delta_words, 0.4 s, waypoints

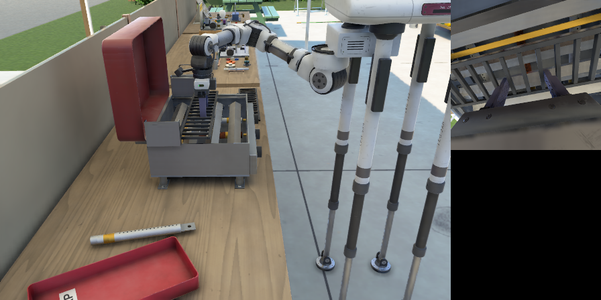R -89 489 1276, -1 100 0, 4 0 100, 70. Base. Camera 674, -1 45 89, 100 3 0

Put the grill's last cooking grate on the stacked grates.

R right 88 up 16 away 35 tipaway 0 close 10 B500500500
